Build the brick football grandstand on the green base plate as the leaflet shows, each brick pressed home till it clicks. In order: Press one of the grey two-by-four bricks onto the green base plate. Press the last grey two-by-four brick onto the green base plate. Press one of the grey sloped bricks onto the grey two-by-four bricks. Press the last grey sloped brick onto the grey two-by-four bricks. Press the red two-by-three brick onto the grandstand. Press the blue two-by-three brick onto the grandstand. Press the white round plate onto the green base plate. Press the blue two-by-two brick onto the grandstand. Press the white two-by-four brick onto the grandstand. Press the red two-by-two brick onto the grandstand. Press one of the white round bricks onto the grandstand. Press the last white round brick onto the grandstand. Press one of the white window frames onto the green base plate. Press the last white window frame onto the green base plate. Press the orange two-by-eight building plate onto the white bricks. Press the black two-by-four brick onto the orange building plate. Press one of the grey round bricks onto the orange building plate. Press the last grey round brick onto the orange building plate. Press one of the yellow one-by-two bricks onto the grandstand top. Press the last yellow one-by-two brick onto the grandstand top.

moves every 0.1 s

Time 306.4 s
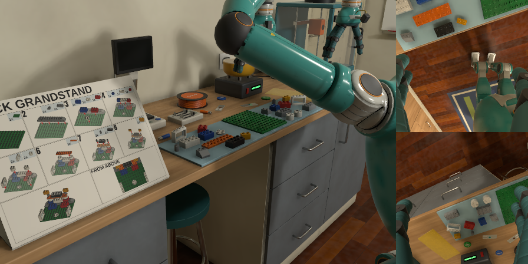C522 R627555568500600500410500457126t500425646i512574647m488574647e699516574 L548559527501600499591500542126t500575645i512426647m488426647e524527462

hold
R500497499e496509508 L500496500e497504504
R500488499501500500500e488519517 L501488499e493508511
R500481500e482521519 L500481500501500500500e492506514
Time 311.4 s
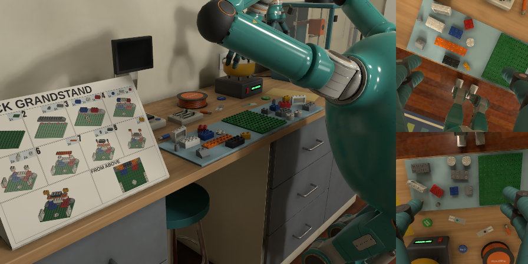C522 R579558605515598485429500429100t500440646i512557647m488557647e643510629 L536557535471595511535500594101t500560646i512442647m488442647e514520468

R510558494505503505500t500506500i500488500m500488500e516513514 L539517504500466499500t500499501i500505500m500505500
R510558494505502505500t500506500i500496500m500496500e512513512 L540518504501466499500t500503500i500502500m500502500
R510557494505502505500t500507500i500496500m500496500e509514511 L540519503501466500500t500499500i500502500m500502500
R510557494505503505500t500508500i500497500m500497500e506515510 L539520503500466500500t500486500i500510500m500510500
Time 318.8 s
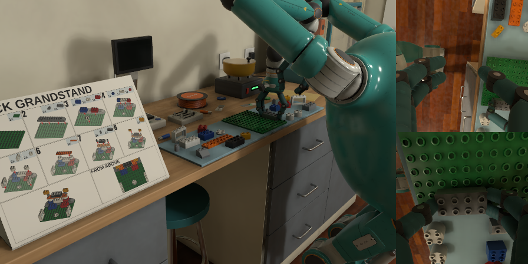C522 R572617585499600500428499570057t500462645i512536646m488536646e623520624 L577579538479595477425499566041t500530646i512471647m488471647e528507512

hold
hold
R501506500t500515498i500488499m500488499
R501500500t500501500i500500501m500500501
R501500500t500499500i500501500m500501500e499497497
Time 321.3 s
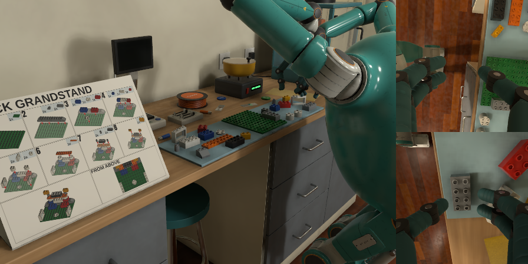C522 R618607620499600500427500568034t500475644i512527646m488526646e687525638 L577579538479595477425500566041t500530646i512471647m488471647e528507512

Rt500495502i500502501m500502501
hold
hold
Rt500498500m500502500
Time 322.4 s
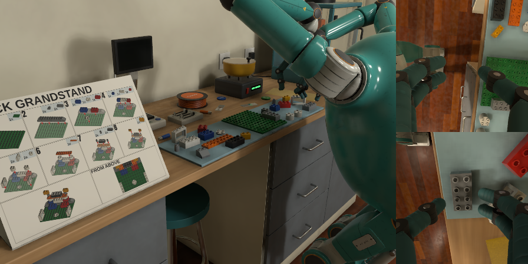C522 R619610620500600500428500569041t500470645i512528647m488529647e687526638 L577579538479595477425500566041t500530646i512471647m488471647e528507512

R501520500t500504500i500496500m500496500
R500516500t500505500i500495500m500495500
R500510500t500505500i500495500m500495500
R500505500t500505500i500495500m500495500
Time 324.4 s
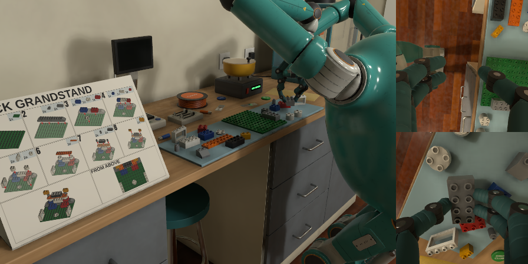C522 R593608609500600500400500508025t500479645i512521646m488521646e658521639 L577579538479595477425500566041t500530646i512471647m488471647e528507512

R457492483500467500500e456497491
R457493483500467500500e459500490
R457495483499467500500e460504489
R457496483499467501500e461506488
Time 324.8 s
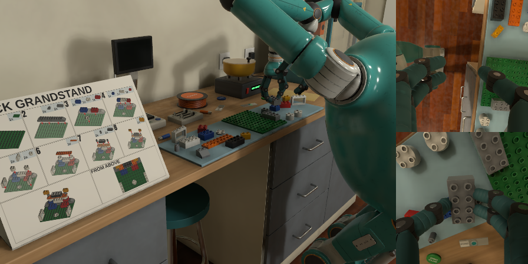C522 R574606602501600500409501459025t500479645i512521646m488521646e639521634 L577579538479595477425500566041t500530646i512471647m488471647e528507512

R460500484500469501500e463510488
R465504486500472501500e468510488
R475508490500480500500
R485509494500489500500
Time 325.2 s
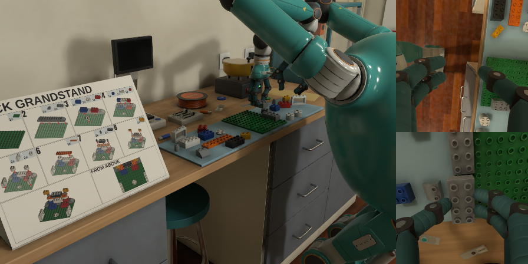C522 R561608596501600500429501430025t500479645i512521646m488521646e625525629 L577579538479595477425500566041t500530646i512471647m488471647e528507512

R494507498500495501500
hold
R500500500
hold
hold
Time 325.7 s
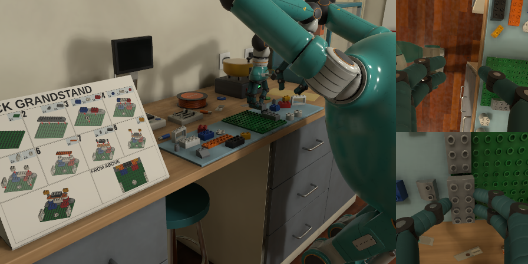C522 R560609596500600500430500428025t500479645i512521646m488521646e624527628 L577579538479595477425500566041t500530646i512471647m488471647e528507512

R500503501500501500500
R500507502
R500511501500501500500
R500513500
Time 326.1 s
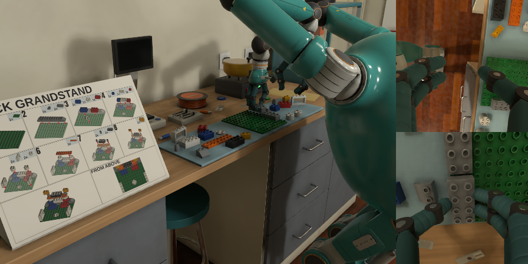C522 R560612596500600500429500429025t500479645i512521646m488521646e623528629 L577579538479595477425500566041t500530646i512471647m488471647e528507512

R500511500
R501507499
R501504500
R499502501
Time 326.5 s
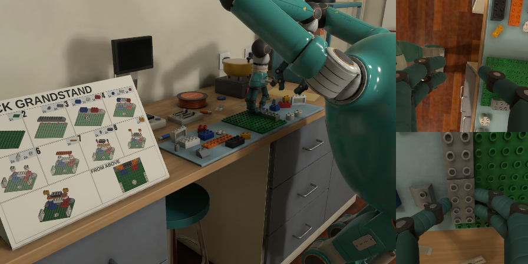C522 R560615596500600500430500429025t500479645i512521646m488521646e623530629 L577579538479595477425500566041t500530646i512471647m488471647e528507512

R499501500
R499501498
R501501498
R502501498
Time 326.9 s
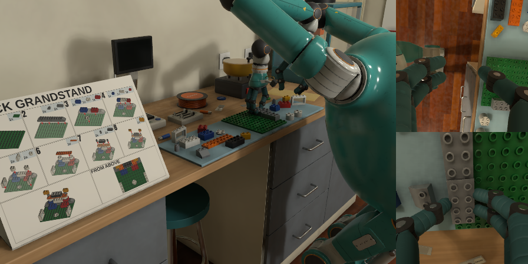C522 R560615596500600500429500429025t500479645i512521646m488521646e622530629 L577579539479595477425500566041t500530646i512471647m488471647e528507512

R502501500
R502501501
R500501502
R499502501
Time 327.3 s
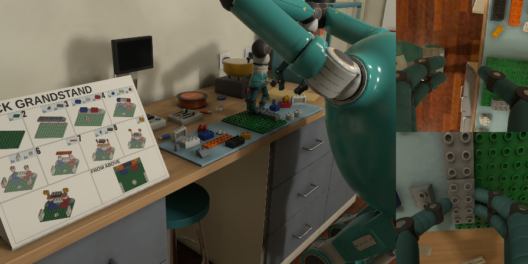C522 R560615596500600500430500429025t500479645i512521646m488521646e623530629 L577579538479595477425500566041t500530646i512471647m488471647e528507512

R499504500
R500508500
R500513500
R501517500
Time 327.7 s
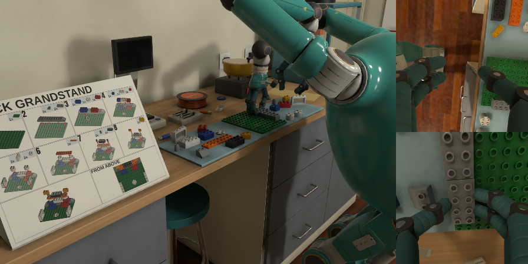C522 R560617596499600500429499429025t500479644i512520646m488521646e622531629 L577579538479595477425499566041t500530646i512471647m488471647e528507512

hold
R501514500
hold
hold
R501506500t500514495i500490497m500490497e497500498
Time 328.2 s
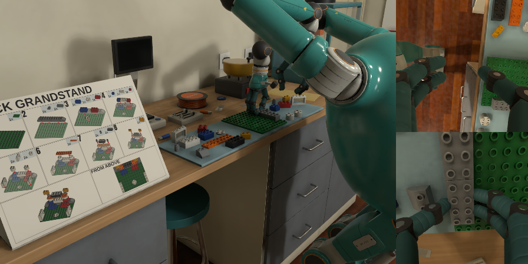C522 R560617596499600500429499429025t500478644i512520646m488520645e622531629 L577579538479595477425500566041t500530646i512471647m488471647e528507512

R500500501t500501500i500500501m500500501e500495498
R500500500t500498500i500501500m500501500e499499499
Rt500497500i500502500m500502500
Rt500497500i500503500m500503500
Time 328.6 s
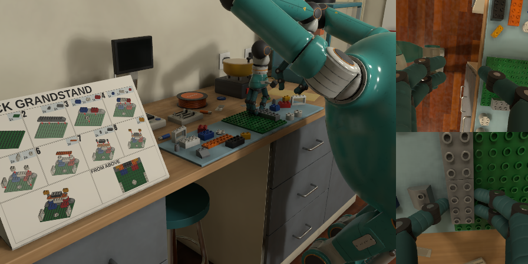C522 R560616596500600500429500429031t500475645i512523646m488523646e622531629 L577579538479595477425500566041t500530646i512471647m488471647e528507512

R500499500t500494500i500508500m500507500 L500500501500501499500
R501490501i500508500m500507500 L500494504501506499500
R504481503500501500500i500505500m500505500 L499489509502513498500
R516476510500505500500t500492500i500509500m500509500 L499491517503523496500
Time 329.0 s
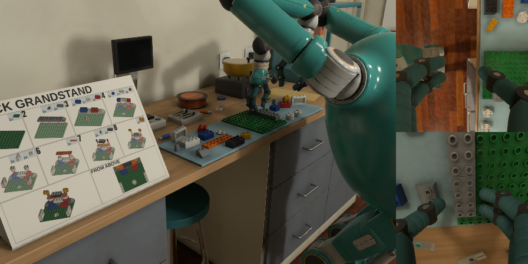C522 R562611597500600500428500430043t500470645i512530646m488530646e624529629 L576576541479596482435500576041t500530646i512471647m488471647e528507512

R529476517500510500500t500492501m500507501e534481511 L499496523504532495500
R540480523500513500500e545482514 L498501525503535495500
R546485527500514500500e551488515 L498504526502536494500
R548489528500515499500m500501500e554495515 L498507526502536493500
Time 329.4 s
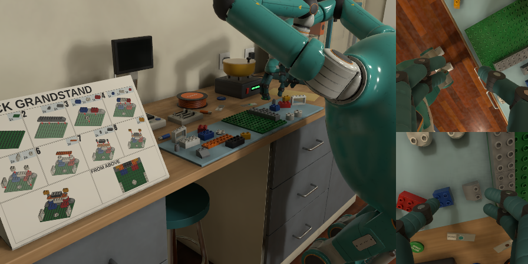C522 R579603607499600500416499445057t500462646i512537646m488536647e643522635 L576577553483598497481500598041t500530646i512471647m488471647e524513514

R548492528500516499500e555496511 L498508526501535493500
R548494529500516499500 L497509526500536493500
R548495529500515499500 L497510527499536493500e492523507
R549497529500515499500 L497511527498536494500e496521510
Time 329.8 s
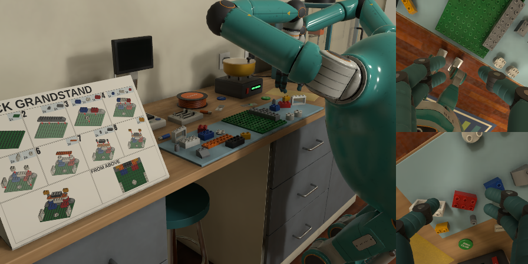C522 R600600620499600500406500466057t500462646i512537646m488536647e667522639 L574581564494600503534500594041t500530646i512471647m488471647e520523516

R548498528500515499500 L498511527497536494500
R545499526500515499500 L498512527496536495500
R540500524500513499500 L497513527496536495500
R530500518500509499500 L498513527495536495500
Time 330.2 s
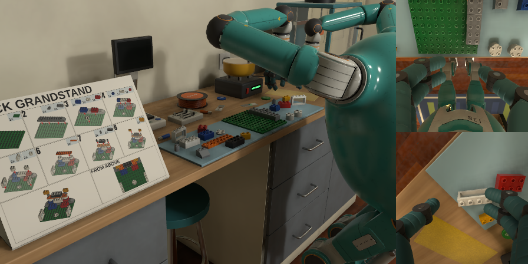C522 R619600631500600500401500486057t500462646i512537646m488536647e690528638 L573587576503600498577499564041t500530646i512471647m488471647e520533523

R520500512500506500500 L498513527494536496500
R510500506 L498514528494536498500
R503500501500501499500 L498515528494536499500
L498516527494536499500
